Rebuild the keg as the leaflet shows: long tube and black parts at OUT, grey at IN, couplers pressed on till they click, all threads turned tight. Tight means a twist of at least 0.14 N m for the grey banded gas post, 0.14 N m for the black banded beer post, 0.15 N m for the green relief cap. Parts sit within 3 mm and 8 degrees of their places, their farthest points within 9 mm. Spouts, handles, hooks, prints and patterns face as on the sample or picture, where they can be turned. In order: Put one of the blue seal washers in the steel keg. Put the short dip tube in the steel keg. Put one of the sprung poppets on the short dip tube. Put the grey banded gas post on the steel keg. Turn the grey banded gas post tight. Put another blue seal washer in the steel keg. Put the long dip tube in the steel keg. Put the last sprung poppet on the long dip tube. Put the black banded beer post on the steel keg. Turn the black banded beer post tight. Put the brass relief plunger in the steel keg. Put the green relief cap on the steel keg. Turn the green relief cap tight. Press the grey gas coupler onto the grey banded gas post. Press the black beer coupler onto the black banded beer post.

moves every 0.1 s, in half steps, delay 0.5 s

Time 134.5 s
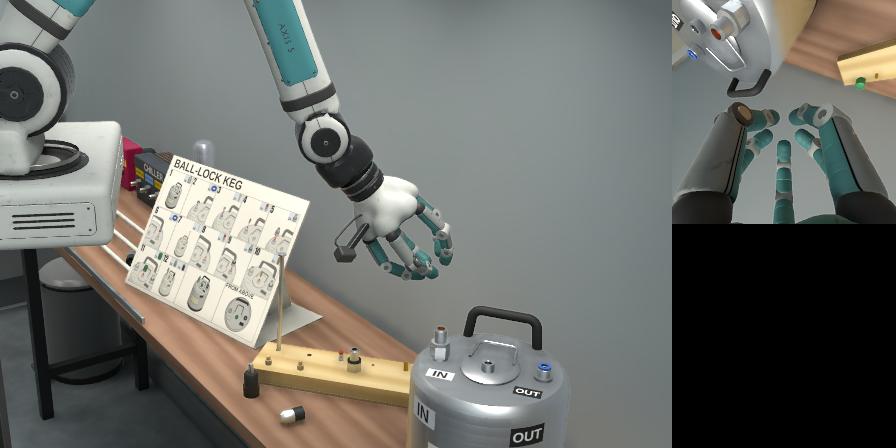C521 R532633559566574511508478597029t500478646i522493646m513518647r487519646l479493647e450493545

R433508575500494534500
R438506572498496538500
R444506568494496538500
R447506564490496535500
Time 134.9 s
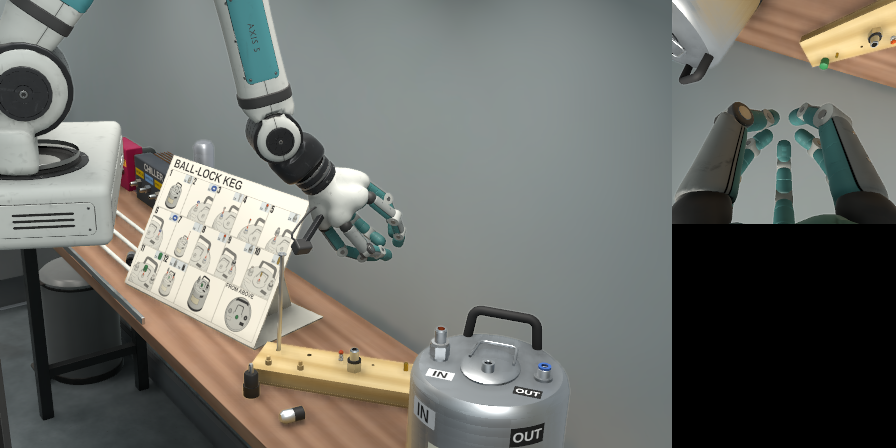C521 R516635577563575523505467594029t500478646i522493646m513518647r487519646l479493647e445492552

R449506563488498533500
R446506566485498530500
R442506572483498530500
R444504566483500528500
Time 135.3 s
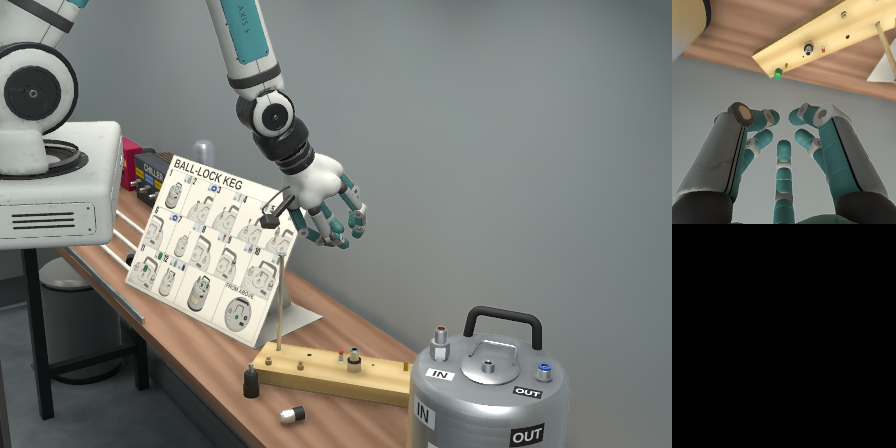C521 R501638594541588524510469595029t500478646i522493646m513518647r487519646l479493647e439490558

R449504557481500526500
R461504544484500518500
R475502529491500511500
R487500513495500506500
